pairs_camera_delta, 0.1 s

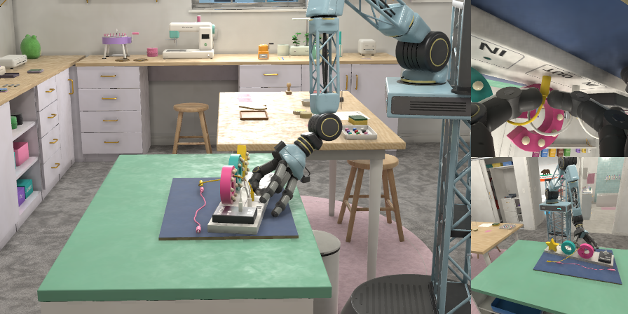R 60 101 1974, -72 68 -11, 41 31 -86, 5, tips 0 -21 160, 30 95 176, 0 8 162, -30 95 177. Camera 1445, -1 -97 -25

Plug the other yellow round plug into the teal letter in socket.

position x=+14 y=-12 z=+5 rotation rx=+0.8 ry=+0.0 rz=+0.0 grip=+11 thumb thumb_x=+0 thumb_y=-4 thumb_z=-2 index index_x=+0 index_y=+17 index_z=-9 middle middle_x=+0 middle_y=+10 middle_z=-1 ring ring_x=+0 ring_y=+19 ring_z=-10
